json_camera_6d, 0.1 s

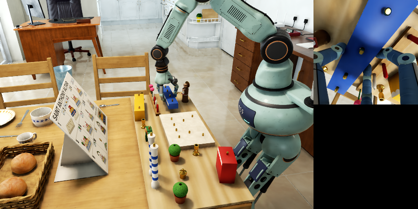R 49 -41 1341, 14 86 49, -98 20 -8, 48, tips 0 -48 147, 22 14 145, -17 14 145. Base. Camera 663, -2 -88 -47
{"arm": {"position": [0.049, -0.041, 1.341], "rotation": [0.168, 0.468, -0.868, -0.976, 0.204, -0.079], "gripper": 0.048, "thumb": [0.000, -0.048, 0.147], "index": [0.022, 0.014, 0.145], "middle": [-0.017, 0.014, 0.145]}, "base": [0.000, 0.000, 0.000]}

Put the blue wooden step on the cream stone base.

{"arm": {"position": [0.069, -0.042, 1.298], "rotation": [0.168, 0.480, -0.861, -0.977, 0.194, -0.083], "gripper": 0.033, "thumb": [0.000, -0.039, 0.146], "index": [0.023, 0.010, 0.144], "middle": [-0.016, 0.004, 0.143]}, "base": [0.000, 0.000, 0.000]}
